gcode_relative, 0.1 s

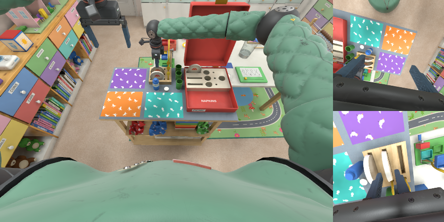R 805 62 880, 0 0 -100, 100 -1 0, 30. L 579 203 1162, 0 0 -100, 0 100 0, 110. Base. Head 0 60. Camera 131 3 1452, 49 0 -87, 0 -100 0

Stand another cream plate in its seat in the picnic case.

T1 G91 G1 X0.0 Y0.1 Z-2.3
T2 G91 G1 X-0.1 Y0.3 Z0.0
